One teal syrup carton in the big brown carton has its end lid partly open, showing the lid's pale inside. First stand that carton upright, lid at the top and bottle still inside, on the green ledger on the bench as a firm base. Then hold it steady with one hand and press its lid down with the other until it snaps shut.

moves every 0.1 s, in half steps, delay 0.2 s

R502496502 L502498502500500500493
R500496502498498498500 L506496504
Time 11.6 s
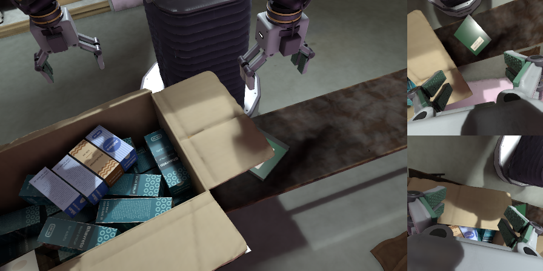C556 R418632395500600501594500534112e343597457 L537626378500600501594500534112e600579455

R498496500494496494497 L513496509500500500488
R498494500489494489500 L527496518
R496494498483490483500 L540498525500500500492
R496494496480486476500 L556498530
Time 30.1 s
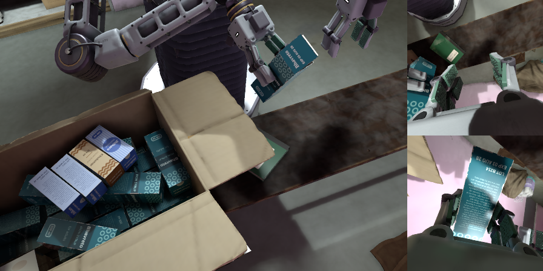C556 R541634388550552431581500558056e419634408 L582626402499600501594500534070e628583490

R496598526479500484500e471542536 L468498496500494500500
R491600519481500487500e471538536 L445498490500490498500
R485602513483500489500e473534536 L423500484500488498500
R480604505483500489500e476530532 L405506483500486500500
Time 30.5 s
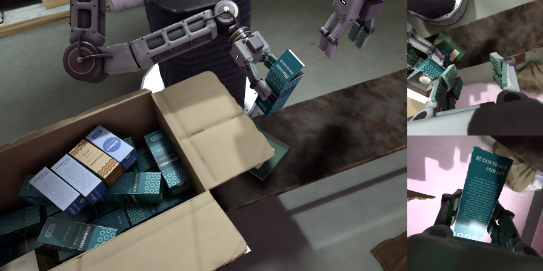C556 R543659396553533422583499556056e414646417 L578626402499600501593500537070e626582486

R478602500485500491500e480526531 L397514480500484500500
R476594498486500493500e486522527 L397522480498484500500
R476586496490500493500e490518521 L401530481498486500500
R478574494494500496500e495514516 L409542481498488502500
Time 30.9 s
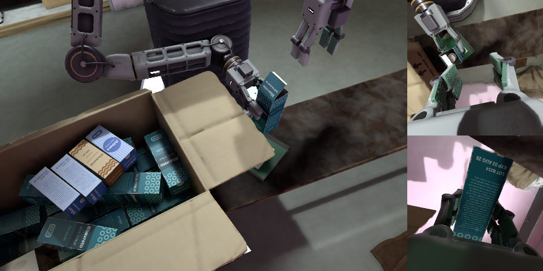C556 R539681397555519419583500556056e410652424 L558628397500600501589499547070e618582473

R482558493e497510512 L417554482500488502500
R488538495498500500500e499506508 L433560485500490502500
R492524497e500504504 L449560488498494500500
R496508500 L466548494498496500500
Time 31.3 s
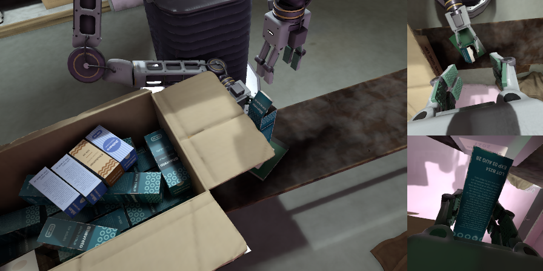C556 R535697396556514418583500556056e409655427 L539639393500600501584499555070e609586462

L482532497
L494514500
hold
hold
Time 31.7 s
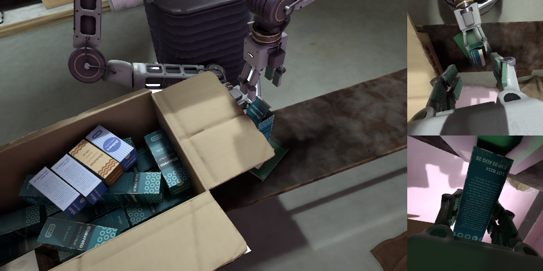C556 R534699395556514418583500556056e409655427 L533648391501600501582499557070e606590460

hold
hold
hold
R500496500
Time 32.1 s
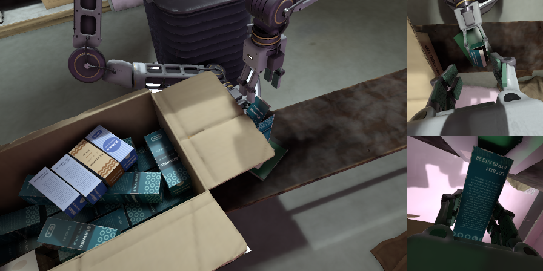C556 R534699395556514418583500556056e409655427 L533649391500600501582499557070e606590460

hold
hold
hold
R500498502
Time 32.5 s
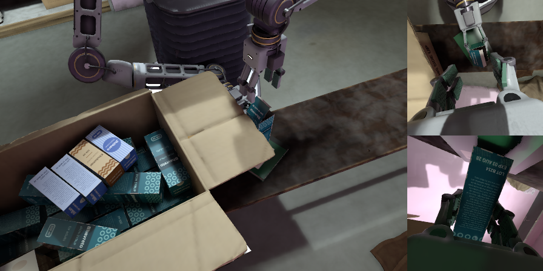C556 R534699395556514418583500556056e409655427 L533648391500600501582499557070e606590460

R500502502
R500506502
R500506500
R498506500
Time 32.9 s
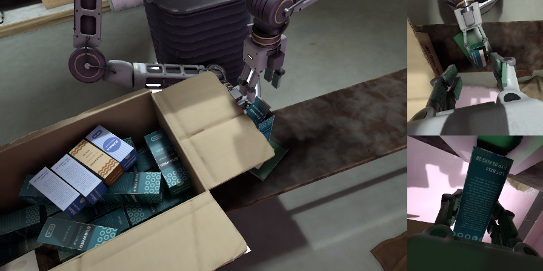C556 R534700395556514418583500556056e409655428 L533648391500600500582499557070e606590460

R498504500
R500504502
R500504502
R500496502
